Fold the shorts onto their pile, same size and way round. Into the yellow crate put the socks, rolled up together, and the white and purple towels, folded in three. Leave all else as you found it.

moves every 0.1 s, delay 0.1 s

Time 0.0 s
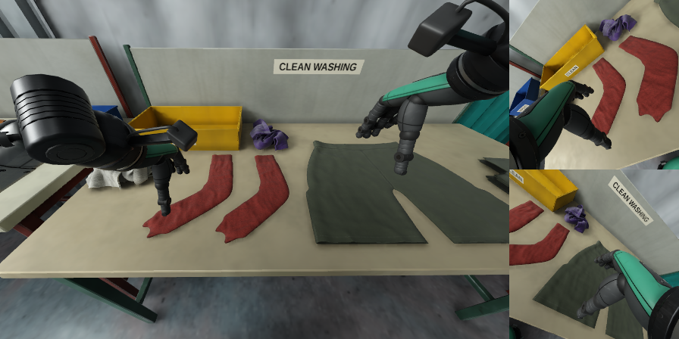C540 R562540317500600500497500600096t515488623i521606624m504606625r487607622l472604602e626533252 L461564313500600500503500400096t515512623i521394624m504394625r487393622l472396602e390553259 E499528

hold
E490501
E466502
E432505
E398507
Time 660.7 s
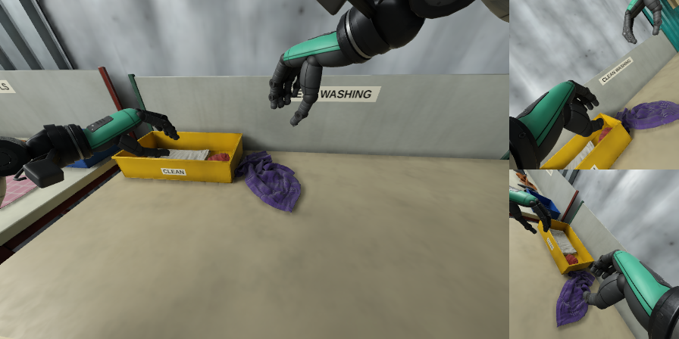C535 R519523332482595527451468581042t515518624i521576626m504575625r487576622l472578609e610518265 L451541339545570556456572446027t515474624i521433626m504433626r488432622l472430609e394582243 E506524

R505538507496505497500e503509500
R505538506497505497500e502507500
R506538507497506498500
R506539507496506498500
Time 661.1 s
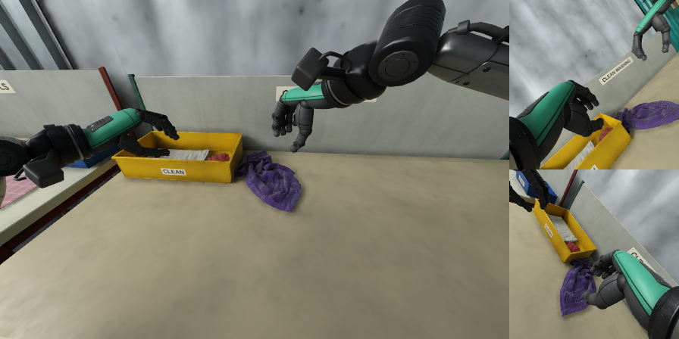C535 R521539335488597523455474586042t515518624i521576626m504575625r487576622l472578609e611522265 L451541339545570556456572446027t515474624i521433626m504433626r488432622l472430609e394582243 E506524

R505538507496505498500
R505538507496505498500
R505538507497505499500
R505538507497505499500
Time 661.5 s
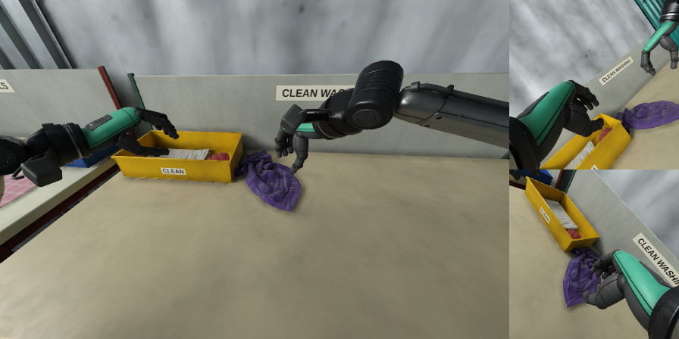C535 R523554337492598518462480590042t515518624i521576626m504575625r487576622l472578609e611527266 L451541338545570556456572446027t515474624i521433626m504433626r488432622l472430609e394582243 E506524

R505538507497505499500e498510503
R505538508496506499500
R505538508496506499500
R505539508496505498500
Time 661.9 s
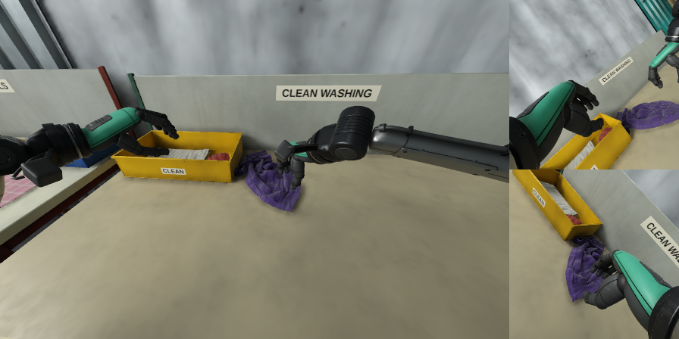C535 R526570340494599514468485594042t515518624i521576626m504575625r487576622l472578609e610532268 L451541339545570556456572446027t515474624i521433626m504433626r488432622l472430609e394582243 E506524

R505538507497505498500
R505535507497505499500
R504531506498504499500e495509504
R503524505498503499500e496505503
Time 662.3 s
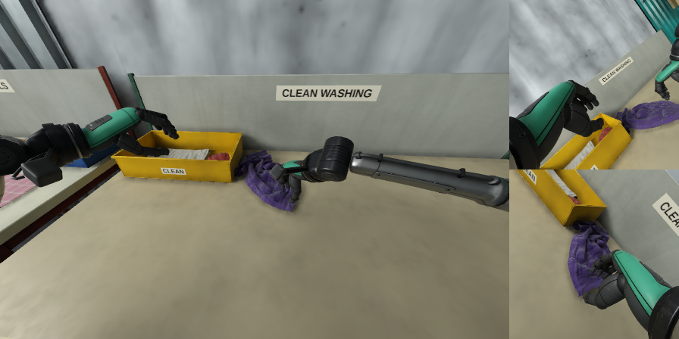C535 R528586343497600509475490596042t515518624i521576626m504575625r487576622l472578609e608538270 L451541338545570556456572446027t515474624i521433626m504433626r488432622l472430609e394582243 E506524

R503517504499503499500
R502509502499502500500
hold
hold
